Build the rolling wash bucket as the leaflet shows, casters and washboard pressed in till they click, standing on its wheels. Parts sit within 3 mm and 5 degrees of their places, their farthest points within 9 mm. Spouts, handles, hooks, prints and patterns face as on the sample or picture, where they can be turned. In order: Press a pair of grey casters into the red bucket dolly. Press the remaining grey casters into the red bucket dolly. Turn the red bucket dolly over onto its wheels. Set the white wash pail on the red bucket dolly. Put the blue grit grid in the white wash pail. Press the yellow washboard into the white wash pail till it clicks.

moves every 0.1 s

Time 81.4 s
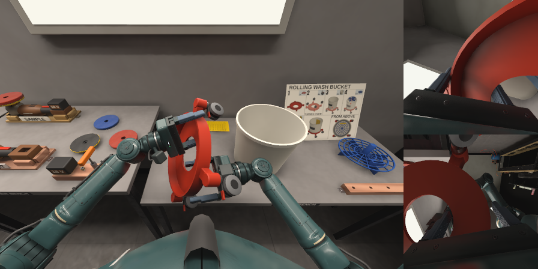C542 R492595311402498482517519403094e582610255 L506567339594483531518598498079e408600267 E500542

R530501505 L497499499
R538501506 L497500499
R543501507501500499500 L498501500499499502500
R543502507503499498500 L500504503498499505500
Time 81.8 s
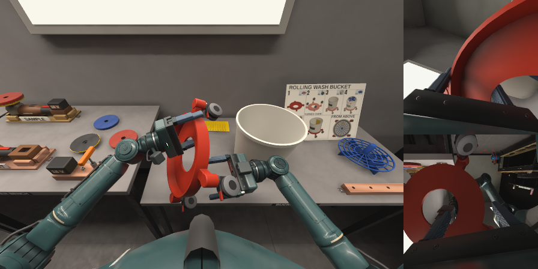C542 R507596313402499482517519403094e589608254 L505568339594484531518598497079e407600266 E500542

R540503505505499496500 L502507507496499508500e485482515
R535504502507498493500 L505512512495498512500e482474523
R532506500510497490500 L506517516494496515500
R530508499512495488500 L506520519493496517500
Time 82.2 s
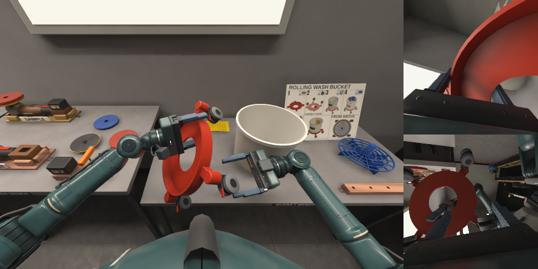C542 R522598315402510480522527406094e598603254 L507573343594500535503600491079e402591274 E500542

R528509498513494487500 L506522520492495518500
R528508498514494487500 L505523520492495519500
R528508497514493487500 L504523520492494519500
R528508498514493487500 L502523520492493518500
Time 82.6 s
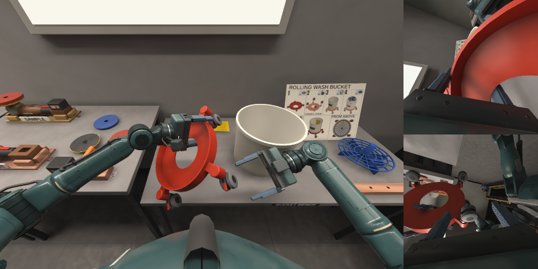C542 R534601314408532476536539415094e606597256 L509583351588527540479596481079e402583284 E500542

R528508498513493487500 L500524521491492517500
R528509498513493488500 L496525522491490515500
R529509499514494487500 L494526522491489514500
R529508499515494487500 L491527522491487513500
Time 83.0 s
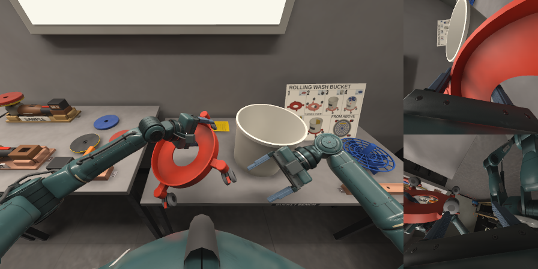C542 R546605313418553476551546428094e613591256 L509595361574549547464587466079e409582290 E500542

R529507499514494487500 L488525523491485512500
R529508499513493487500 L485525522491484510500
R529508499513493487500 L484524522491484509500
R529507499514494487500 L483523521491484509500
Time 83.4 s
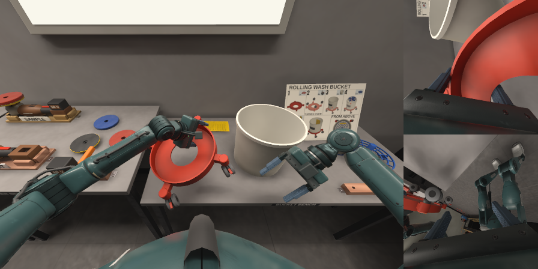C542 R558608313432571481566548443094e619584254 L503606371555562556463578449079e415583293 E500542

R530507500514494487500 L482520520492483508500
R530507500514494487500 L481518518492482507500
R530507500514494487500 L481517517492482505500
R529507500514494487500 L480515516492482504500
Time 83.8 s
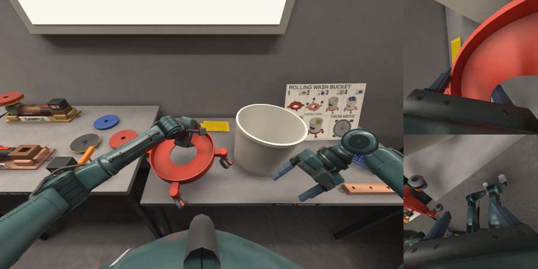C542 R571611313448585492579544458094e625577248 L496615379534571561472570434079e422584295 E500542

R529506501514494487500 L479515514492482504500
R530506501514493487500 L479513513493482504500
R530506501513493487500e509484482 L478513511494481503500
R530506501513494487500 L478512510494481502500
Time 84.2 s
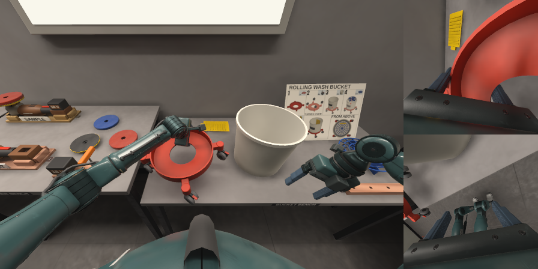C542 R583614314465594505590535475094e630570241 L487621386514576563490565424079e427584297 E500542

R529505502514494487500 L479513508493481502500
R529505502514494487500 L479512507493482501500
R529505502514494487500 L480512505493482500500
R529504502514494487500 L479512504493482500500
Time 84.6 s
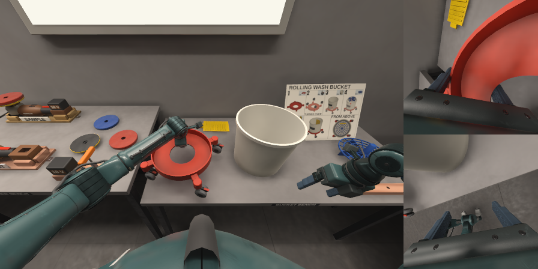C542 R594616314480596520596523487094e631566232 L479627389498580561508561421079e433584299 E500542

R528504502514494487500 L481511503494481500500
R527503501513495488500 L483511501495483500500
R523503501511496490500 L486511500495486500500
R517502501507497492500 L489512499496490500500
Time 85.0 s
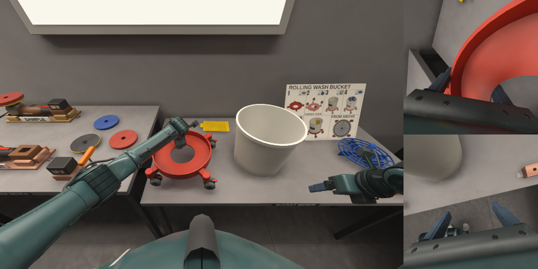C542 R607617315496592538600505498094e628570221 L471633391480582554530557424079e439583300 E500542

R511501500504498495500 L493512499496493499500
R505500500502499497500 L497514498497497499500
R501500499 L499513498
L501512497
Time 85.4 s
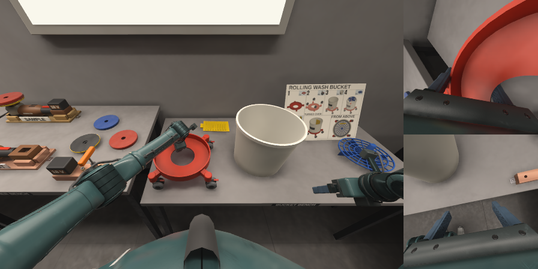C542 R610618315500591542600500500094e628570219 L469640392477582552535557425079e442583300 E500542

L501510498
L501507498
L501503499
hold
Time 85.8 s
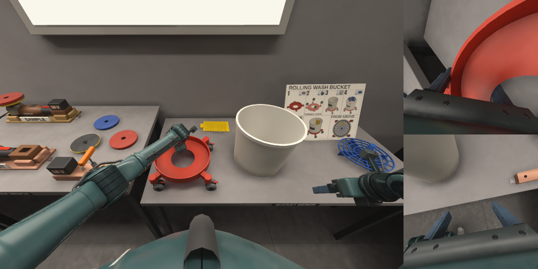C542 R609618315500591542600500500094e628570219 L469642392477583551535556425079e443583300 E500542

hold
hold
hold
R500500501
R500501502
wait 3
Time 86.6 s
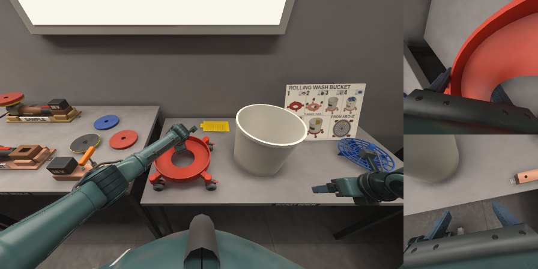C542 R609618316500591542600500500094e628570220 L469642392477583551535556425079e443584300 E500542

L501504499498500499521
hold
hold
L499501499
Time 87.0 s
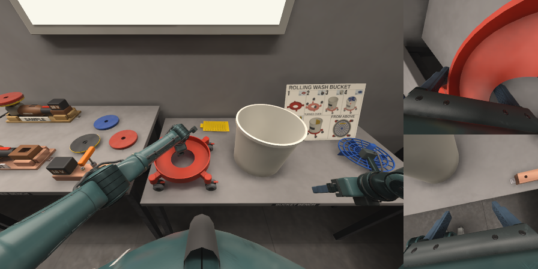C542 R609618315500591542600500500094e628570220 L469643391477583550535555424100e444583300 E500542

hold
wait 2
L500500500
hold
hold
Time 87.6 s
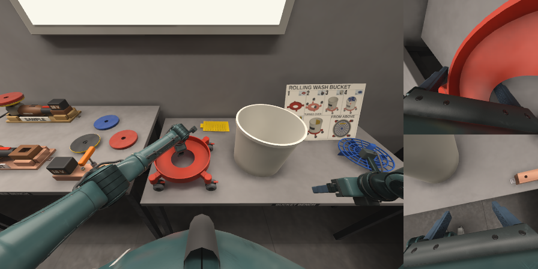C542 R609618315500591542600500500094e628570220 L469643391477584550535555424100e444583300 E500542

L501495498
L503490494
L505482489
L506475485
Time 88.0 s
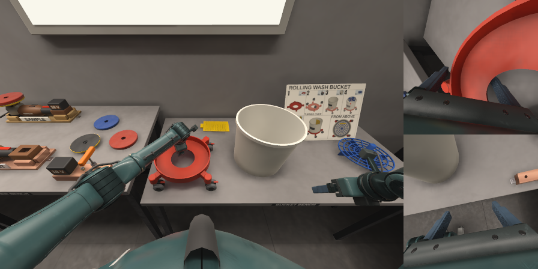C542 R609618315500591542600500500094e628570220 L470639389478584550535555424100e441584299 E500542

L508468479499501499500
L508466474497504498460
L507467469496508497460
L506469466494511496460
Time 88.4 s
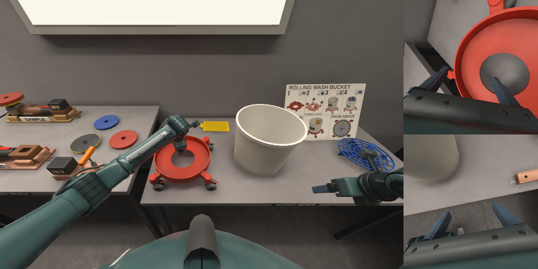C542 R609618316500591542600500500094e628570220 L474624377484586548531551419100e432586297 E500542

L505473462493514495500
L505474460493516494500
L505475458493518493460
L505474458493519493460
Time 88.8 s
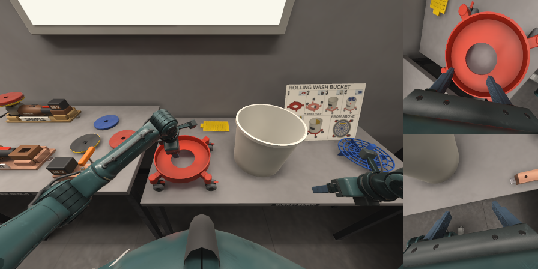C542 R609618316500591542600500500094e628570220 L476613360502591541514541410071e421588292 E500542

L504474458493518493467
L504475458493518493500
L504475458492518493500
L505474457492519493500e478489497
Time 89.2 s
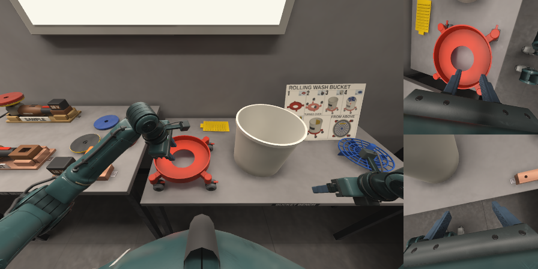C542 R609618316500591542600500500094e628570220 L477603342520593529494531405042e412587288 E500542

L505473457493519493500e474482499
L504474458493518493500e473478499
L504476461493516493500e479483498
L503479467495514493500
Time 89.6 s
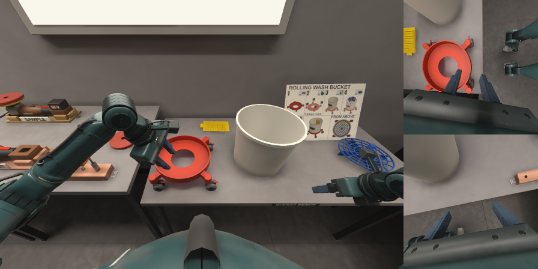C542 R609618316500591542600500500094e628570220 L478592325534593515474524407042e402580287 E500542

L502485476496510495500
L502490485497507496500e492494499
L501495493e494494500
hold
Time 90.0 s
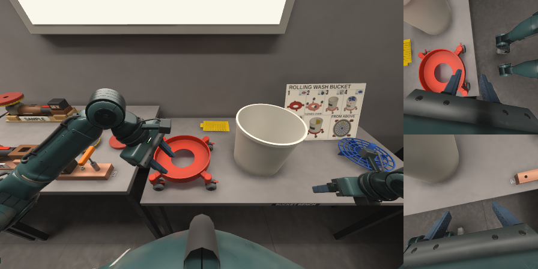C542 R609617316500591542600500500094e628570220 L478588320539592509467523408042e399577286 E500542

hold
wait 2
B501498500
B502495500
L501500500 B503490500
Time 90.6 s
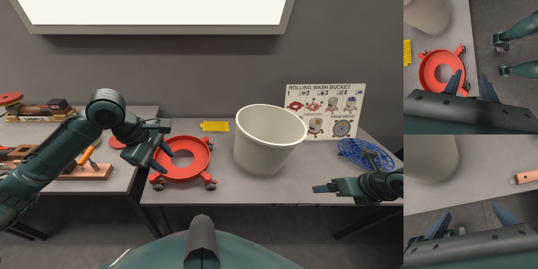C542 R610617316500591542600500500094e628570220 L479588320539591509467523408042e399577287 E500542

B505486500
B506482500
B508478500
B509474501
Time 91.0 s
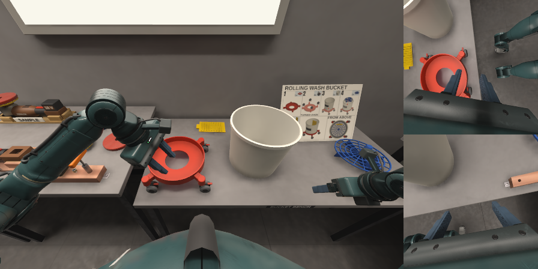C542 R610617315500591542600500500094e629570220 L479588320539591509467523408042e400577287 E500542

B510471501
B510469500
B511466500
B512464500
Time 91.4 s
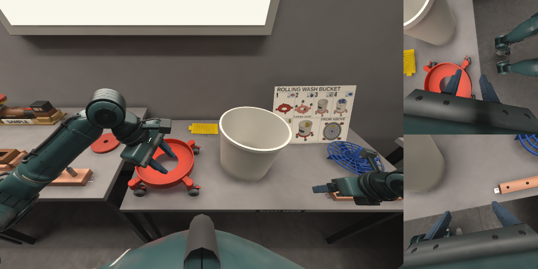C542 R610617316500591542600500500094e628570220 L479588320539591509467523408042e399577287 E500542

B513462500
B514461500
B514460501
B514460501
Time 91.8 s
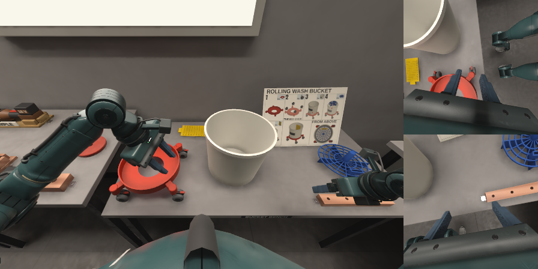C542 R609617316500591542600500500094e630570221 L479588320539591509467523408042e401577287 E500542

B514460500
B514460500
B513461500
B513463500
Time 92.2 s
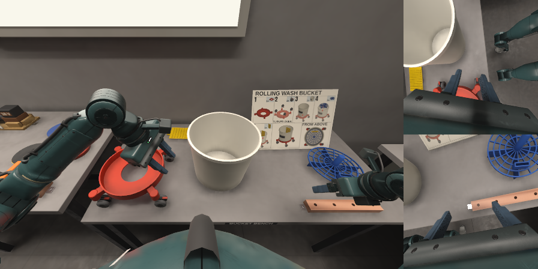C542 R609618315500591542600500500094e628570220 L479588320539592509467523408042e399577286 E500542

B512465500
B511467501
B510469501
B510472500
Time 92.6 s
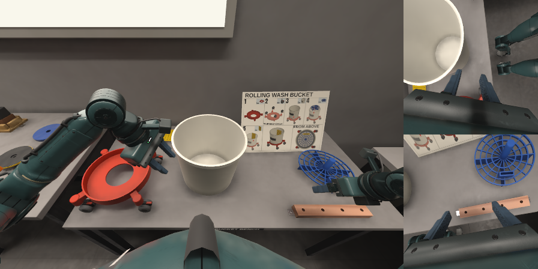C542 R609618316500591542600500500094e628570220 L479588320539592509467523408042e399577287 E500542

B509476500
B507479500
B505483500
B504487500
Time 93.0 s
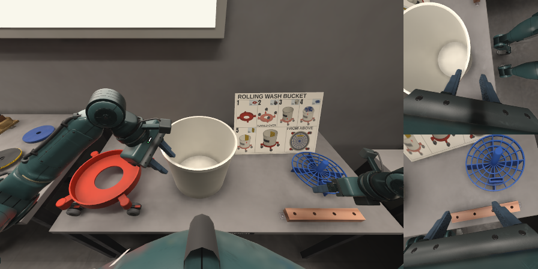C542 R609618315500591542600500500094e629570220 L479588320539592509467523408042e400577287 E500542

B503492500
B502496500
hold
hold
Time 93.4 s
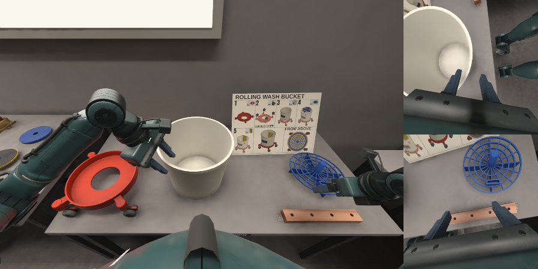C542 R609618316500591542600500500094e628570220 L479588320539592509467523408042e399577287 E500542

L501501500
L504504500
L508509501
L513516502500501500500
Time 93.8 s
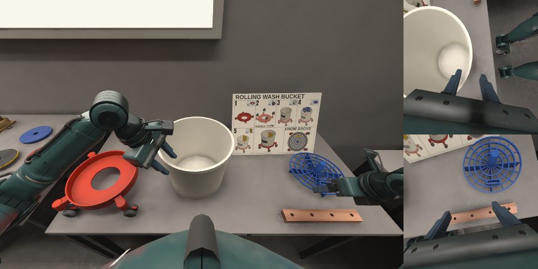C542 R609618316500591542600500500094e628570220 L480590320539591509467523408042e400578287 E500542

L516522503501501500500
L515525502
L513524502
L511522502
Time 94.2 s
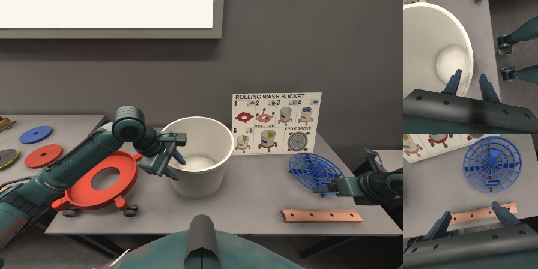C542 R609618316500591542600500500094e628570220 L486599321540591509466524409042e404582286 E500542

L509520502
L506515502
L504510501
L502505501
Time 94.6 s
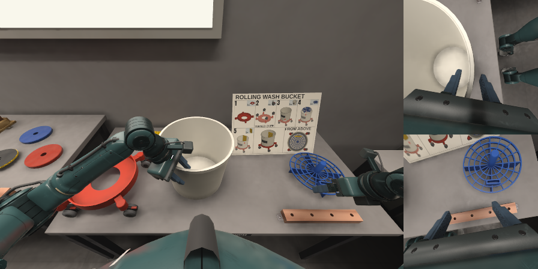C542 R609618316500591542600500500094e628570220 L489606321540591509466524409042e405585285 E500542

hold
hold
L500500500500500500460
L500500500500500500460
